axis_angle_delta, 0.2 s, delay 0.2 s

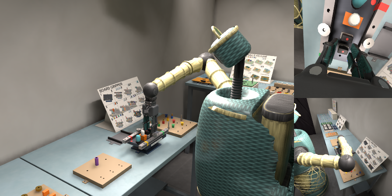R 553 -119 84, 0 0 -100, 100 -4 0, 39. Base. Camera -265 1153 783, 52 -79 -32, -83 -55 0

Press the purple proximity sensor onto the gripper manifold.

position: 0.0 0.1 0.4; rotation: 0.81 -0.17 -0.56 0.1; gripper: 3.9
base: 0.0 0.0 0.0
